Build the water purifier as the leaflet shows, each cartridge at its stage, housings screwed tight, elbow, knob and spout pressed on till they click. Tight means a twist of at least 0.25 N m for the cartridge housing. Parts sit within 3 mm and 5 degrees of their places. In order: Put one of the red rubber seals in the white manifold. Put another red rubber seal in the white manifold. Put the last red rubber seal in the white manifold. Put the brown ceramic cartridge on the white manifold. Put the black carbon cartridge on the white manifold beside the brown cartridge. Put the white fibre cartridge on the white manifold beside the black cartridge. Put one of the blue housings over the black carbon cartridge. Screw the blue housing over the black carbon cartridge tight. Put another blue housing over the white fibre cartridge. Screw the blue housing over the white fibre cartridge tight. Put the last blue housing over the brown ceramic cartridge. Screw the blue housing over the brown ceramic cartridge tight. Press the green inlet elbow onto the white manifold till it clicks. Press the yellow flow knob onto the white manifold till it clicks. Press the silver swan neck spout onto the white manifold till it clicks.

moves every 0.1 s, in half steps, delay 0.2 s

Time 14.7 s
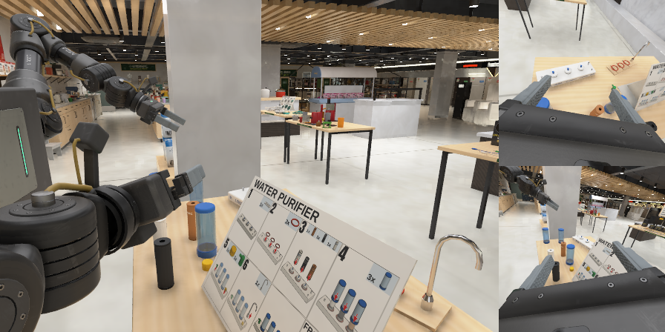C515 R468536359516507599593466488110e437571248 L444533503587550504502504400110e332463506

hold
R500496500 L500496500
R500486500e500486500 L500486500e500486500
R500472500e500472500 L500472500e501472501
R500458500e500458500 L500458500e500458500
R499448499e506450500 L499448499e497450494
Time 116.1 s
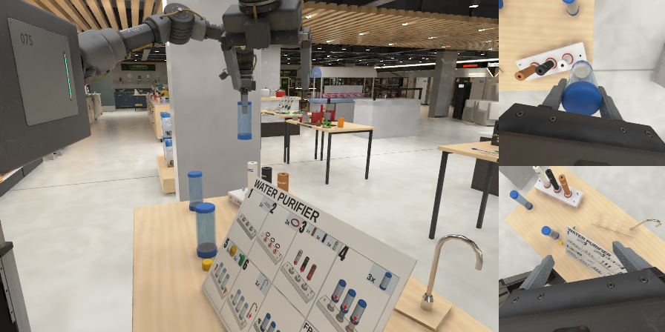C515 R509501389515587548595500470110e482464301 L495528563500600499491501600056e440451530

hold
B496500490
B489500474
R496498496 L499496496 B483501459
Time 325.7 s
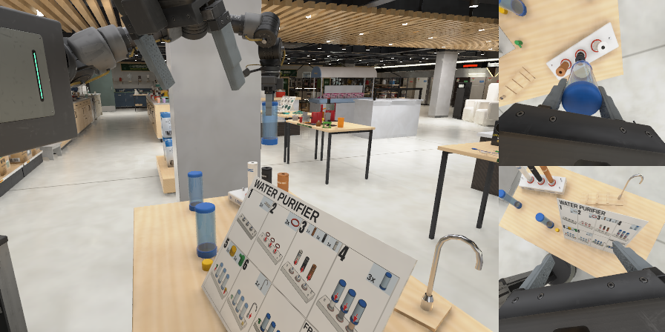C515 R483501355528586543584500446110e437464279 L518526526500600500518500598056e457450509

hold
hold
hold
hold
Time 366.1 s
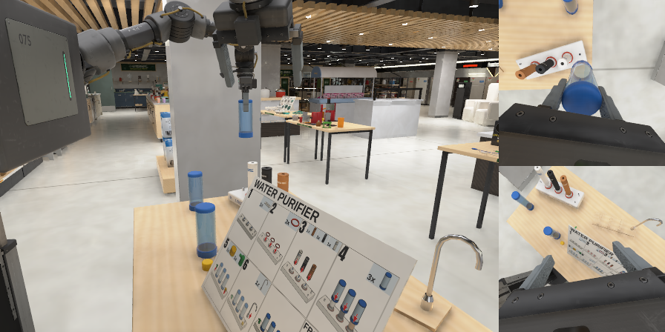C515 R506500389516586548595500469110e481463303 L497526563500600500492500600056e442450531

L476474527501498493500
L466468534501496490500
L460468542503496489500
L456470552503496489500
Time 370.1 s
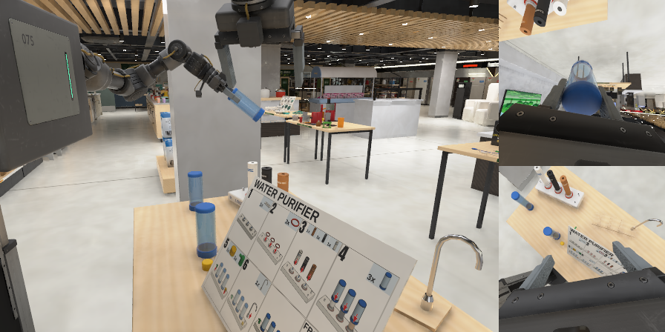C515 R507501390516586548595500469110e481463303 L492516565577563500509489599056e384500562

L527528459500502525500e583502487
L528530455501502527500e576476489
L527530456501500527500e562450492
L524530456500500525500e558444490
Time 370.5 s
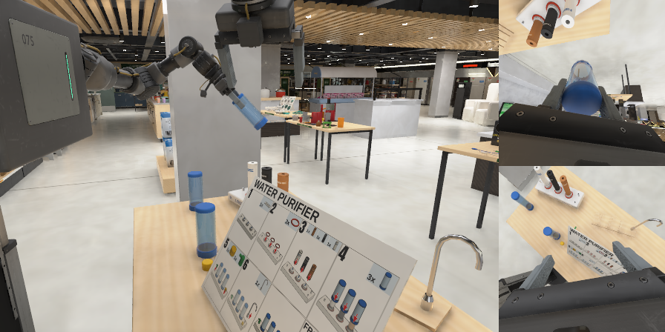C515 R507501390516586548595500469110e481463303 L497522558566575499511491599056e397499561

Re500500500 L526532455501500527500e564440485
Re500500500 L530538448500502531500e578436473
L533542445501502535500e595434459
L538548439501502541500e612434442
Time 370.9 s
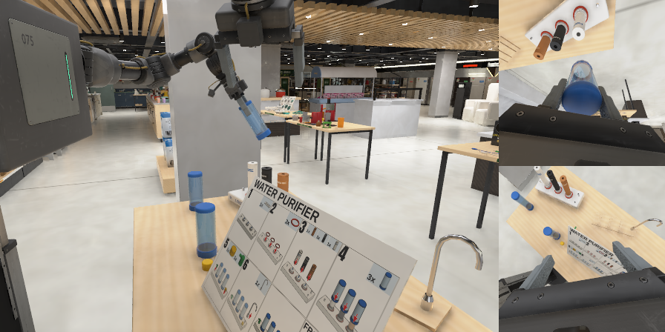C515 R507501390516586548595500469110e481463303 L502529548551586500513493599056e410489558

L544554428501502547500e632436417
L544552425501500547500e642440393
L538546434503500542500e629458383
L528534449503500534500e601476391
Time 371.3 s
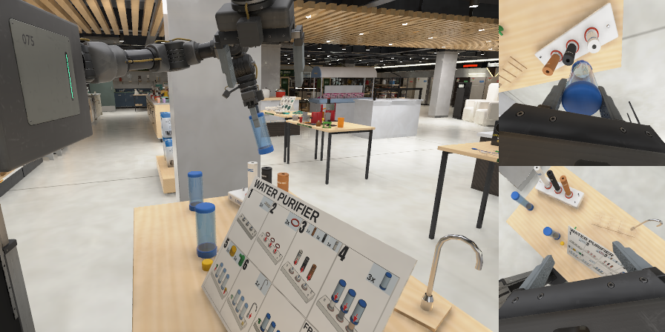C515 R507501390516586548595500469110e481463303 L511539535523597499516498599056e432476547

L518524465503500523500e574490412
L510512482501500513500e543494443
Le520500475
L500500500
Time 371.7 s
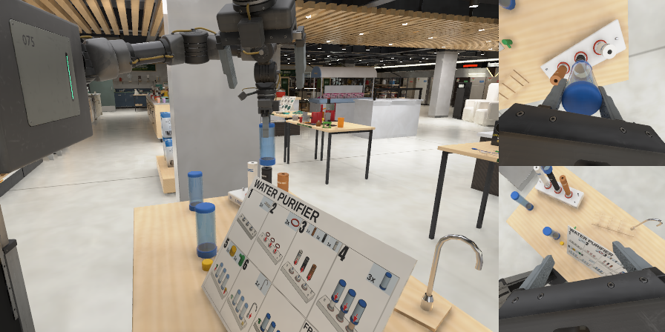C515 R507501389516586548595500469110e481463303 L516546525501600500516499599056e454470525

hold
hold
hold
hold
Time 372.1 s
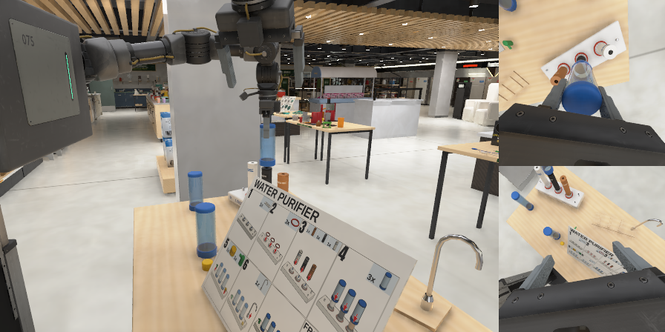C515 R507501390516586548595500469110e481463303 L517546525500600500516500599056e457470522

hold
hold
L497506500
L497516497e500504503
L497540497499500501500e501510501
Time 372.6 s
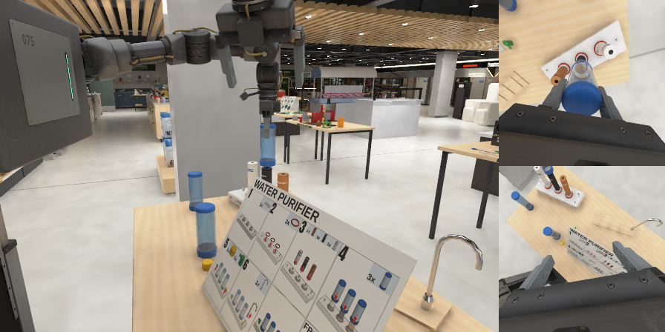C515 R507501390516586548595500469110e481463303 L517546525500600500516500599056e457470522

L497564497e501516501
L499590499e503540506
L500604500e507556501
L500602503
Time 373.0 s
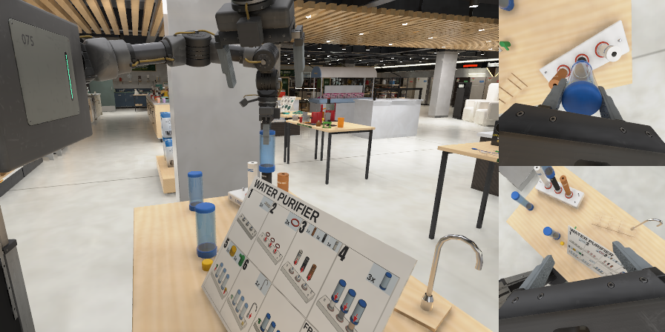C515 R507501389516586548595500469110e481463303 L516554525500600500516500599056e457472522

L499590501
L500562500
L499542499
L499522499
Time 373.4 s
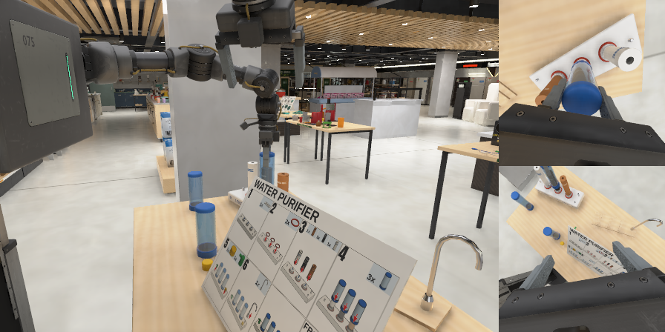C515 R507501390516586548595500469110e481463303 L516574525499600499516501599056e459483522

L499512499
hold
hold
hold
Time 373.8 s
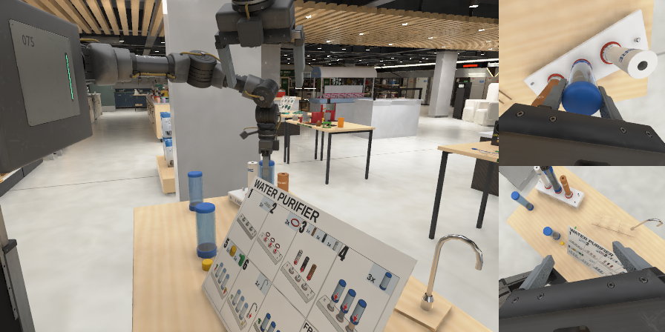C515 R507501389516586548595500469110e481463303 L516580525500600500516500599056e459488521

L500502500500548500504
L500502500500594500500
L500502500500618500500e501494499
L500502500500618500500
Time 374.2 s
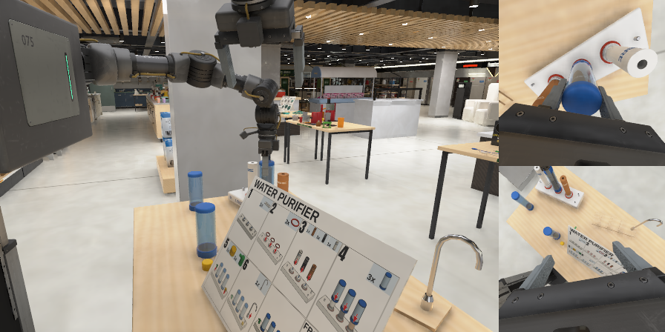C515 R507501389516586548595500469110e481463303 L516580525500600500526500597056e459487521

L500502500500620500500e500502500
L501502499500620500500
L500502500500620500500e501504501
L499502499500620500500
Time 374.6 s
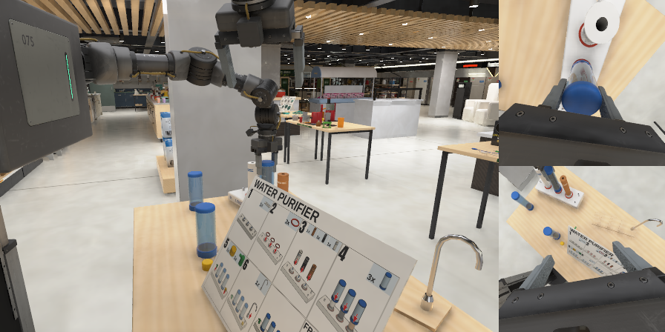C515 R507501390516586548595500469110e481463303 L516580525500600500589500545056e459486521

L499502499500620500500e499502501
R500500500 L499502499500620500500e499504501
L499502499500620500500e499508501
L499502499500620500500
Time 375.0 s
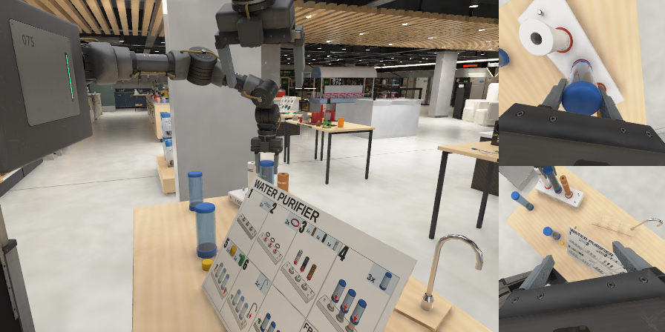C515 R507501390516586548595500469110e481463303 L516581525500600500593500463056e459485521

L499502499500620500500e500500500
L499502499500622500500e497504500
L499502499500620500500e499504501
L499502499500620500500e499504501
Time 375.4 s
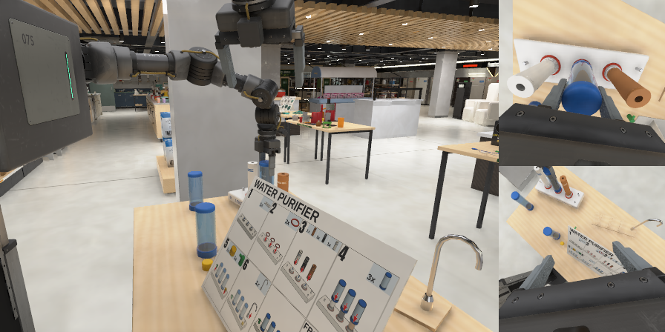C515 R507501390516586548595500469110e481463303 L516581525500600500534500406056e460486521

L497502500500618500500
L497502500500618500500e500498500
L499502501500620500500e497504500
L499502501500620500500
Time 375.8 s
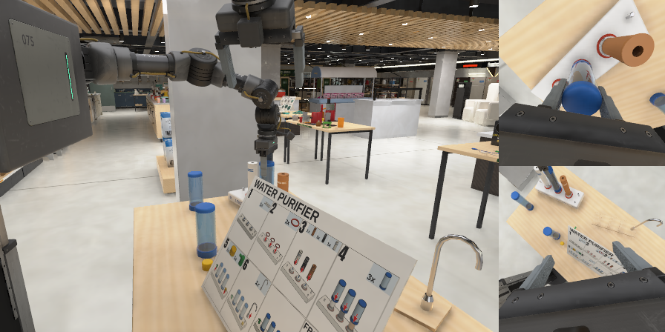C515 R507501389516586548595500469110e481463303 L516581525500600500453500412056e459486521

L499502501500622500500
L499502501500614500500
L499502501500574500500
hold
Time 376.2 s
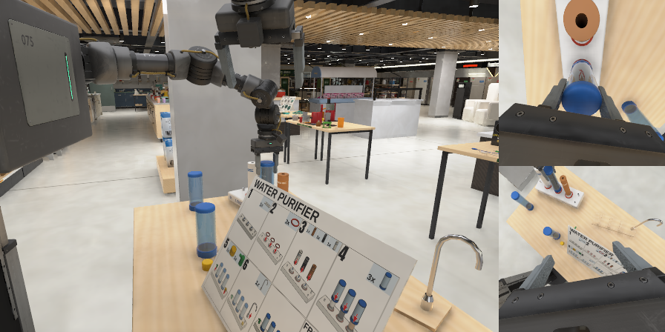C515 R507501389516586548595500469110e481463303 L516581525500600500403500476056e460485520

hold
L499502501500500500500
hold
hold
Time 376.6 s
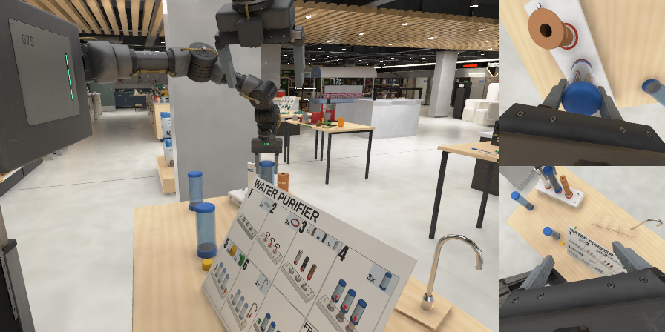C515 R507501389516586548595500469110e481463303 L516581525500600500400500509056e460483520

L500500500
hold
hold
hold
L500498500500500500500
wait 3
L499500501500498500514
L499502501500488500510
L499502501500450500500
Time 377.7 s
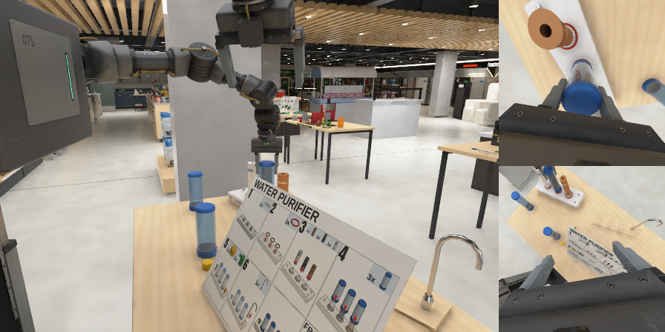C515 R507501390516586548595500469110e481463303 L516581525500600500400500510056e460482520

L499502501500408500500
L499500501500384500500
L500500500500378500500
L500500500500378500500
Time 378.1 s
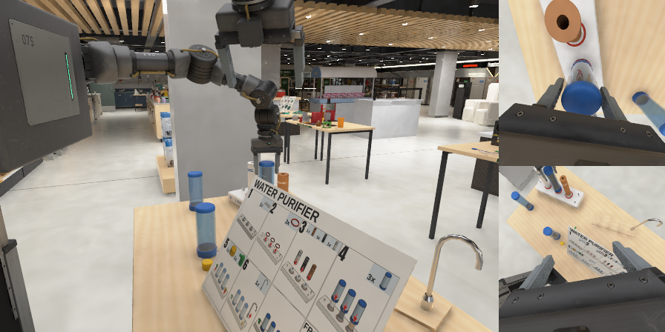C515 R507501389516586548595500469110e481463303 L516581525500600500403500477066e459485521

L500500500500378500500
L500500500500376500500
L500500500500378500500
L499500499500378500500e501514501
